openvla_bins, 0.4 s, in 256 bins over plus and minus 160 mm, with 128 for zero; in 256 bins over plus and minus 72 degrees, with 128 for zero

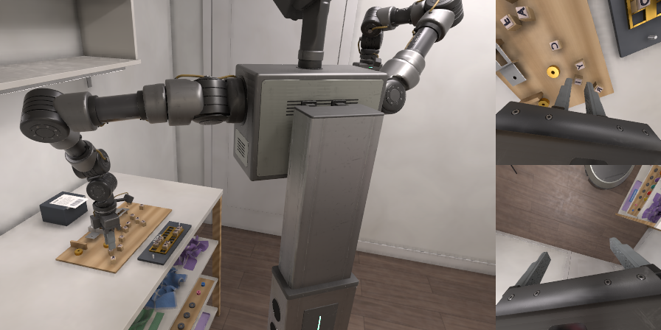R 471 -295 1381, -4 92 39, -95 8 -29, 110. L -452 256 1103, -4 92 39, 63 33 -70, 24. Base. Camera 742, 4 -92 -39

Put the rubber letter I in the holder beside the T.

128 128 128 128 128 128 255 129 141 135 128 127 128 56 128 128 128
